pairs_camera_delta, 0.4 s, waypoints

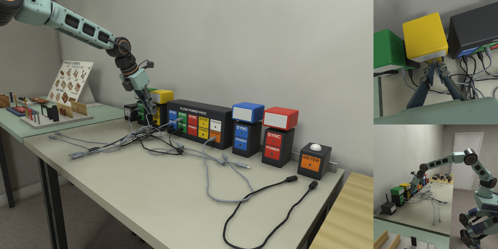R -148 -63 1011, 32 73 60, 74 20 -64, 14. Base. Camera 312, 2 -96 -27

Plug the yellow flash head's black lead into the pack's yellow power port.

position x=-2 y=-2 z=-3 rotation rx=+0.0 ry=+0.8 rz=+0.1 grip=+8 | base forward=+0 left=+0 turn_left=+0.0
